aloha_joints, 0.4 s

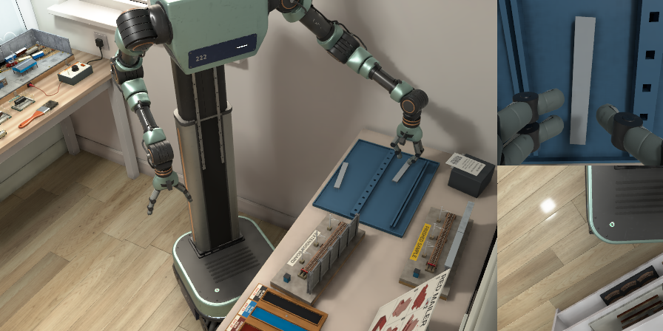R joints -49 1 107 0 -58 -90, 99 -240 769, 0 0 -100, -1 100 0, 126, tips 0 -75 146, 12 74 147, -12 74 147. L joints 0 44 66 46 -72 10, 381 571 853, 1 1 -100, -89 -46 -2, 25, tips 0 21 145, 12 -20 146, -12 -20 146. Torso joints 881. Base. Camera 1540 -603 2139, -70 33 -64, 46 89 -4
[0.004, 0.767, 1.150, 0.808, -1.260, 0.178, 0.20, 0.000, 0.021, 0.145, 0.012, -0.020, 0.146, -0.012, -0.020, 0.146, -0.853, 0.010, 1.861, 0.005, -1.011, -1.575, 1.00, 0.000, -0.075, 0.146, 0.012, 0.074, 0.147, -0.012, 0.074, 0.147, 0.881, 0.000, 0.000, 0.000]

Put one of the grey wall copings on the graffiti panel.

[0.108, 0.665, 0.925, 0.727, -1.160, 0.063, 0.19, 0.000, 0.021, 0.145, 0.012, -0.020, 0.146, -0.012, -0.020, 0.146, -0.853, 0.010, 1.861, 0.005, -1.011, -1.575, 1.00, 0.000, -0.075, 0.146, 0.012, 0.074, 0.147, -0.012, 0.074, 0.147, 0.881, 0.000, 0.000, 0.000]
